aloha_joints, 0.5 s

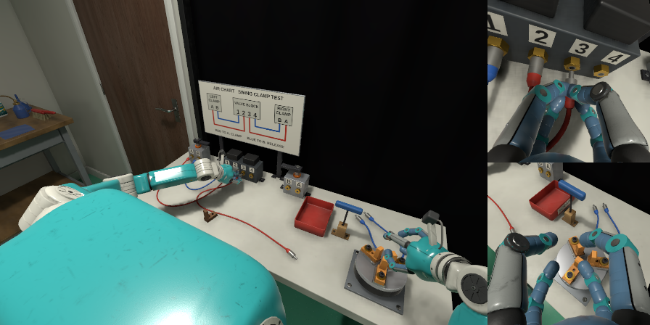R joints 15 32 31 127 72 -97 116, 431 -358 225, 66 53 -54, 16 -80 -59, 37, tips 0 -25 123, 25 0 123, 0 25 123, -25 0 123. L joints 45 41 -46 83 -154 45 22, 664 249 51, 79 -15 -60, 49 -45 75, 4, tips 0 4 120, 4 0 123, 0 -13 121, -16 0 121. Torso joints 487. Base. Camera -71 -268 719, 70 45 -55, 52 -85 -4
[0.781, 0.723, -0.804, 1.445, -2.679, 0.787, 0.385, 0.03, 0.000, 0.004, 0.120, 0.004, 0.000, 0.123, 0.000, -0.013, 0.121, -0.016, 0.000, 0.121, 0.255, 0.562, 0.535, 2.211, 1.255, -1.694, 2.029, 0.29, 0.000, -0.025, 0.123, 0.025, 0.000, 0.123, 0.000, 0.025, 0.123, -0.025, 0.000, 0.123, 0.487, 0.000, 0.000, 0.000]

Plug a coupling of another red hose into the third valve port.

[0.797, 0.715, -0.805, 1.418, -2.666, 0.780, 0.371, 0.00, 0.000, -0.018, 0.102, -0.032, 0.000, 0.086, -0.001, 0.020, 0.093, 0.018, 0.001, 0.094, 0.255, 0.562, 0.535, 2.211, 1.255, -1.694, 2.029, 0.29, 0.000, -0.026, 0.123, 0.025, 0.000, 0.123, 0.000, 0.025, 0.123, -0.025, 0.000, 0.123, 0.487, 0.000, 0.000, 0.000]
